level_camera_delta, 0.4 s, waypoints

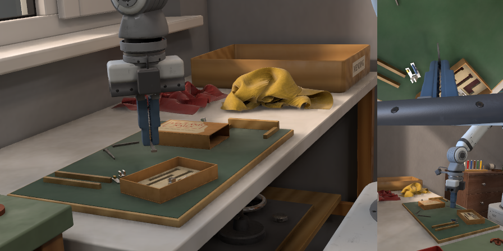R -75 253 943, -1 100 3, 98 0 19, 3. Camera 321, -1 25 97, 100 6 0

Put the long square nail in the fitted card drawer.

R507504448502577500502
